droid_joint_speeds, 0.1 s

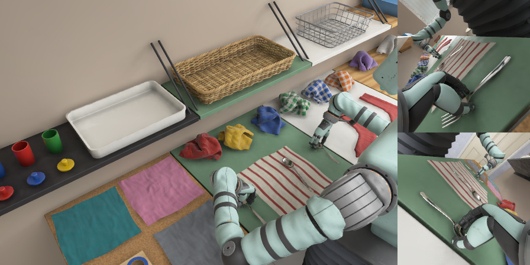R joints 11 31 6 98 103 -112 -36, 396 -302 13, 0 0 -100, 20 98 0, 28, tips 13 19 105, 17 60 106, 4 58 105. L joints 35 44 -42 95 107 -81 -41, 413 147 13, 0 0 -100, 17 99 0, 19, tips 13 -23 105, 18 -54 105, 4 -54 106. Torso joints 237. Base. Camera -76 790 1028, 57 -51 -65, -69 -73 -4

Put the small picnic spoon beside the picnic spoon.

[0.00, 0.00, 0.00, 0.00, 0.00, 0.00, 0.00, 0.78, 0.000, 0.015, 0.000, 0.000, -0.013, 0.001, 0.000, -0.015, 0.000, 0.00, 0.00, 0.00, 0.00, 0.00, 0.00, 0.00, 0.88, 0.000, -0.011, 0.000, 0.000, 0.020, 0.000, 0.000, 0.019, 0.000, 0.000, 0.000, 0.000, 0.00]
